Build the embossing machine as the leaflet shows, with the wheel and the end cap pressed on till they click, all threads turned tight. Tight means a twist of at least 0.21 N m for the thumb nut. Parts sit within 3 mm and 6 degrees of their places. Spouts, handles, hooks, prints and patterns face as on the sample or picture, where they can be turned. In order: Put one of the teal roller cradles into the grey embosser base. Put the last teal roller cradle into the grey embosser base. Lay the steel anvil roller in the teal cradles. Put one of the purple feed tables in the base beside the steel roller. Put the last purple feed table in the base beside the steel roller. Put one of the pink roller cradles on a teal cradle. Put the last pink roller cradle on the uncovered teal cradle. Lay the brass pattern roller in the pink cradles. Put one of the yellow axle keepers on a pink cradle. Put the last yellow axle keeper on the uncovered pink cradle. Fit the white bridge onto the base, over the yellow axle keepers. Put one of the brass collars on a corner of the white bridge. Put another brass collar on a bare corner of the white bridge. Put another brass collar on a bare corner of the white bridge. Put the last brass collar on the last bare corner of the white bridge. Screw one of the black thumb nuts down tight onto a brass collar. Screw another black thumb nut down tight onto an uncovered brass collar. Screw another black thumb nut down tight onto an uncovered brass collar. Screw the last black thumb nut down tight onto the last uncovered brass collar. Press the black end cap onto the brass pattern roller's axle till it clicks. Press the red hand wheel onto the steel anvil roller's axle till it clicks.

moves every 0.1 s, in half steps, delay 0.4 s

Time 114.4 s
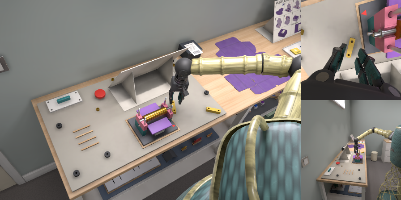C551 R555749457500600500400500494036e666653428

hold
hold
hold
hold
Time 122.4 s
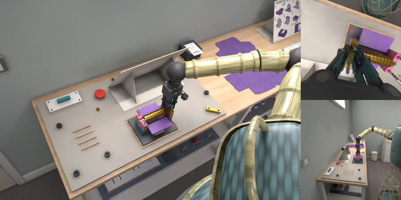C551 R543736436500600500415500447025e659647431

R500468500
R504450500500504500500
R510442499500510500504
R518448503500516500500
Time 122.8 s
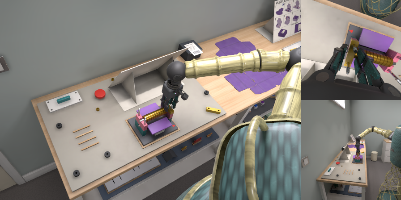C551 R543735437500600500415500447032e659647431

R525460506500524500500
R531470509500532498500
R535476511500534498500
R537476511500536500500
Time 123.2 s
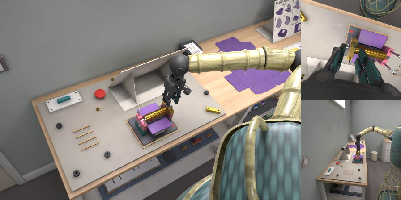C551 R545725437500600500413500451036e662645429

R539480509500536500500
R537484509500536498500
R535492511500536498500
R537500511500536500500
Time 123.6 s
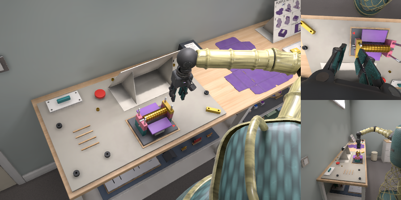C551 R552718439500600500404500473036e670647424

R537506511500536500500
R537512509500536498500
R535520509500536498500
R537524509502536500500
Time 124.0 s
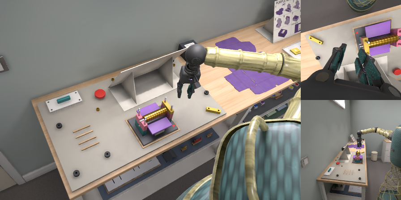C551 R560715442500600500400500501036e678653420

R537526511502536500500
R537526509500536500500
R537528509500536498500
R537528509500536498500
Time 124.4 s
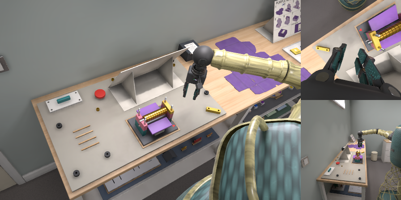C551 R569719444500600500404500528036e685661415

R535526509500536500500
R535526509500536500500
R537526511502536500500
R537526511502536500500e522528472
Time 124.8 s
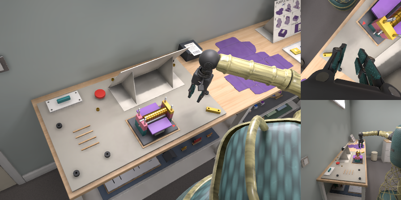C551 R577725446500600500416500554036e691670409

R537526509500536498500
R537526507500536498500
R535524509502536500500
R537526509500536500500
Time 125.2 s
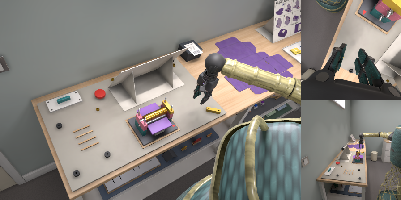C551 R585731449499600500434499575036e696679403

R537526511500536500500
R535528511500536500500
R535526509500536500500
R537526509502536498500
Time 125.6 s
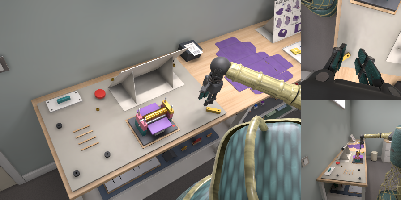C551 R594737451500600500457499590036e701684397

R537526509502534498500
R533524509500534500500e510528475
R531522507500530500500
R527518506500526500500
